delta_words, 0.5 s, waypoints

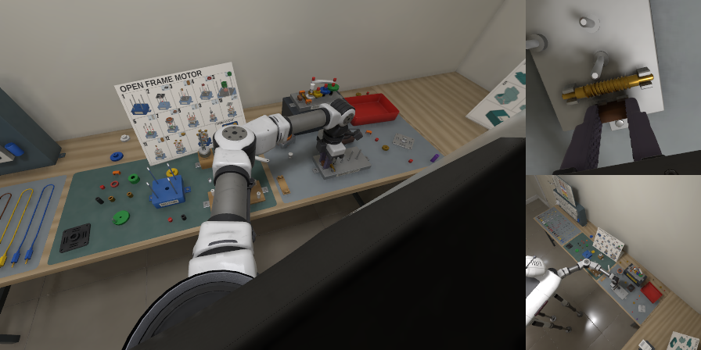R 232 625 547, 1 100 -1, 28 -1 -96, 25. Base. Head -30 52. Camera 666, 0 79 61, 100 0 0

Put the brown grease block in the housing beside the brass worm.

R down 1 tipaway 0 open 15 B500500500
